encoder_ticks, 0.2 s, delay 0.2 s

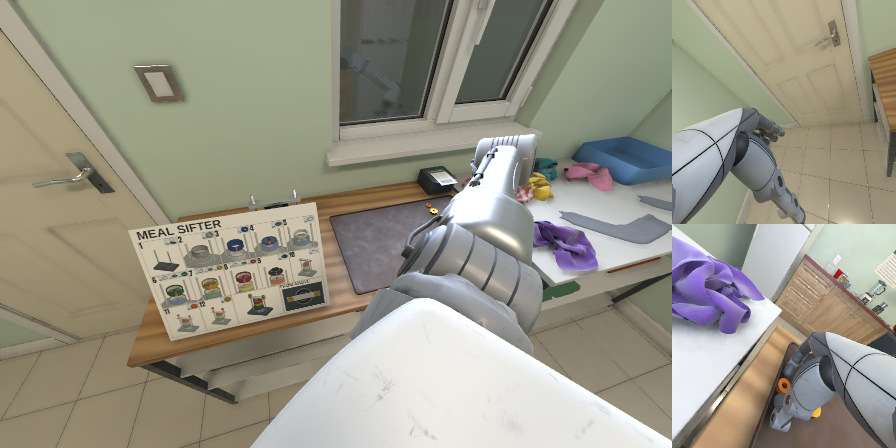R joints 13 89 -122 33 -10 82 -50, 15 -853 7, -3 2 -100, -80 60 3, 17, tips 16 27 122, 18 75 123, 7 47 80, -11 44 71. L joints 14 81 20 132 80 -94 42, 490 448 372, 0 0 -100, -100 0 0, 104, tips 9 10 133, 25 -112 135, 6 -113 135, -11 -113 131. Torso joints 705. Base. Head -51 45. Camera 103 -64 627, 44 -55 -71, -78 -62 0
2195,3065,656,2419,1929,2980,1479,17,16,27,122,18,75,123,7,47,80,-11,44,71,2211,2971,2271,3550,2955,980,2529,104,9,10,133,25,-112,135,6,-113,135,-11,-113,131,705,0,0,2048,1462,2561

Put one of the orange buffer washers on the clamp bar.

2193,3061,656,2415,1931,2982,1478,11,17,31,122,18,70,123,7,47,80,-11,44,71,2212,2972,2270,3551,2956,979,2529,104,9,10,133,25,-112,135,6,-113,135,-11,-113,131,705,0,0,2048,1464,2561
